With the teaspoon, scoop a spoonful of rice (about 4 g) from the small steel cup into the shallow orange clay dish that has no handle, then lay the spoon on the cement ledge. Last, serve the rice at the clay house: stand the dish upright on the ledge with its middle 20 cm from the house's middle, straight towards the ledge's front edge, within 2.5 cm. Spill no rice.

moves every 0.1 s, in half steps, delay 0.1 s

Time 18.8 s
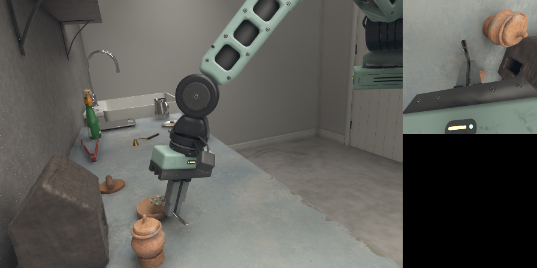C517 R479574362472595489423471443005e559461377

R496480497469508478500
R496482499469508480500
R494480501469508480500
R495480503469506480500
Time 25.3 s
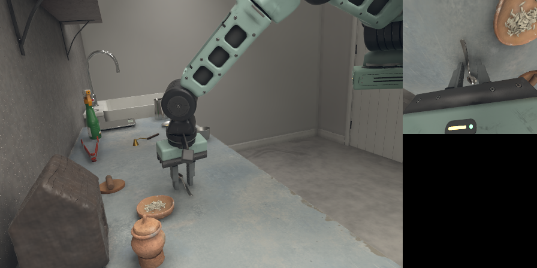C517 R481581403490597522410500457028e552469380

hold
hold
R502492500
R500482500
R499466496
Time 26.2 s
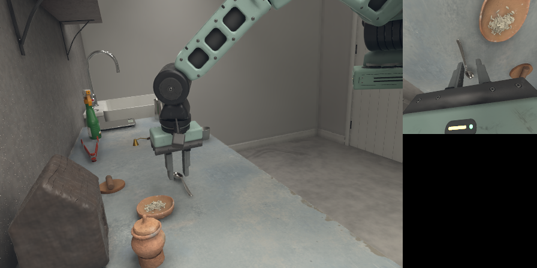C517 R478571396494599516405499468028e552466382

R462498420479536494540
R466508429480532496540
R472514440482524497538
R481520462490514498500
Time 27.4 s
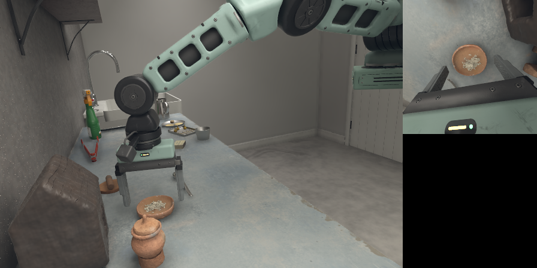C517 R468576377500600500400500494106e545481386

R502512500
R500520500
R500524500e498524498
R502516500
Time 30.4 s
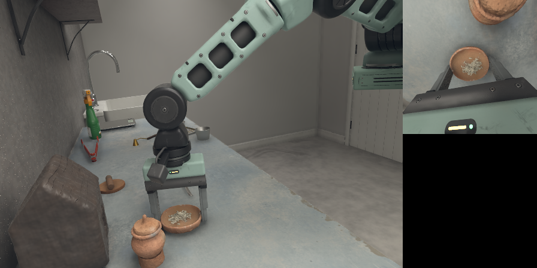C517 R484581365500600500400500494081e555476375

hold
hold
hold
R500498500500500500523
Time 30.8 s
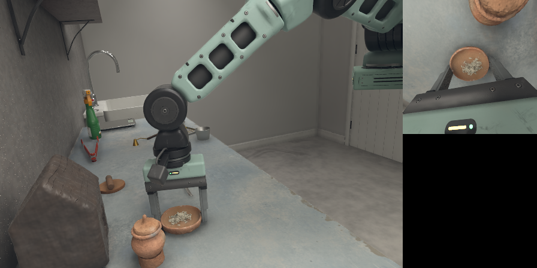C517 R484581365500600500400500494081e555476375

hold
hold
hold
hold
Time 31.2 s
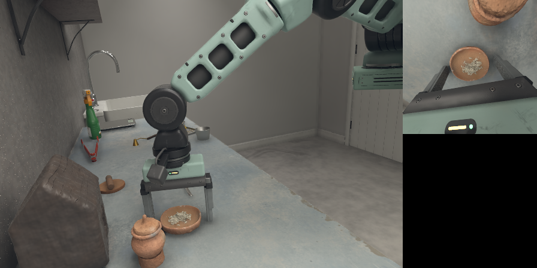C517 R484581365500600500400500494104e555476375

hold
R502496500
R502490500
R502478500
R502460500e511476496
R506444501e515464495
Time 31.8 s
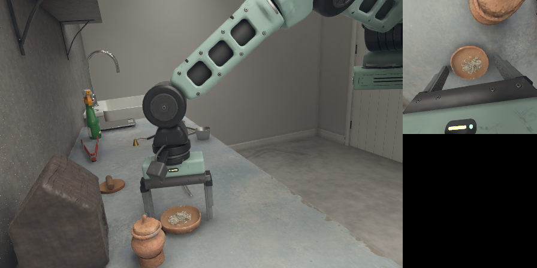C517 R484578365500600500400500494104e556473374

R518432503e523446496
R525428509e529436497
R529436509
R527452509
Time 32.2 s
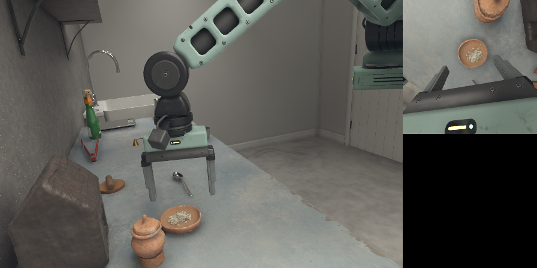C517 R487564366500600500400500494104e561461374

R519468506
R512480502
R506492501
hold
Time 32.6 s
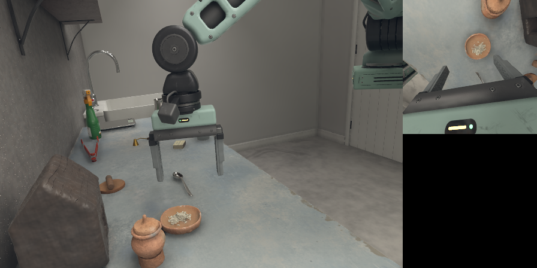C517 R491558367500600500400500494104e564456374

R502498500
hold
hold
hold
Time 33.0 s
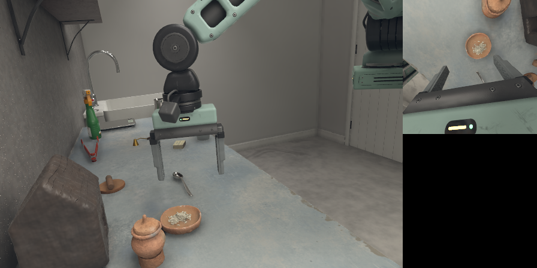C517 R491558367500600500400500494104e564456374

hold
hold
hold
hold
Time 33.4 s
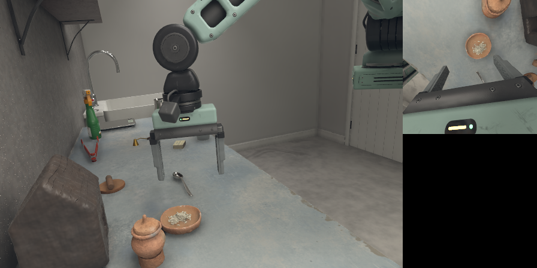C517 R491558367500600500400500494104e564456374

done
